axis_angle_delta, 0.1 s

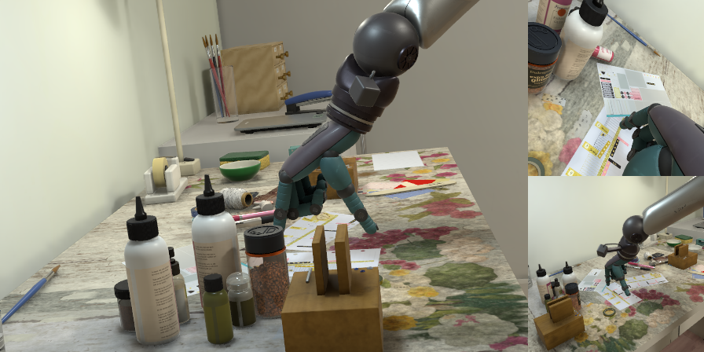R 157 633 43, -2 -9 -100, 18 98 -9, 72, tips 15 -12 123, 15 106 124, 6 43 74, -10 40 66, -22 39 59. Camera -756 688 300, 98 1 -19, -1 -99 -12

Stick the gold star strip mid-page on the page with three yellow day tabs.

position: 0.9 3.3 0.2; rotation: 0.90 -0.24 -0.37 7.7; gripper: 7.1; thumb: 0.0 0.0 0.0; index: 0.0 0.0 0.0; middle: 0.0 0.0 0.0; ring: 0.0 0.0 0.0; little: 0.0 0.0 0.0
